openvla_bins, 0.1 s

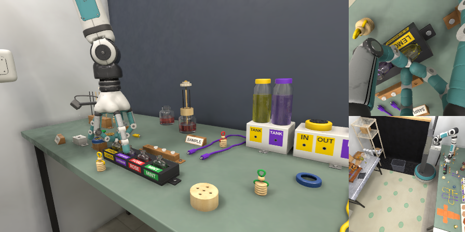R -176 73 600, 5 98 21, 66 -19 73, 7, tips 0 -11 132, 96 -31 141, 7 9 133, -7 9 132, -96 -31 142. Base. Camera 249, -5 -98 -21

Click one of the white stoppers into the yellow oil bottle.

128 128 128 128 128 128 0 128 128 128 128 128 128 128 128 128 128 128 128 128 128 128 128 128 128
